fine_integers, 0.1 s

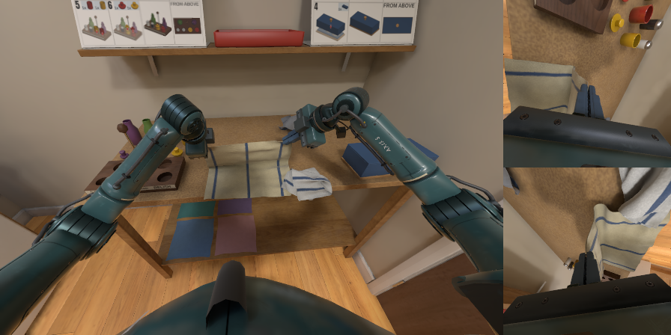R 569 -170 181, 49 47 -74, -83 1 -55, 2. L 572 100 166, 60 1 -80, 80 2 60, 2. Base. Head -6 41. Camera 113 -8 476, 75 -7 -66, -10 -100 0
56908,-16959,18118,-18116,15752,-894,179,57165,9974,16633,18316,18766,6197,187,0,0,0,-989,7220

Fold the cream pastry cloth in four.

54738,-16938,17597,-17972,15381,-1362,0,55332,9995,16056,18010,18412,6663,0,10,-3,0,-960,7220
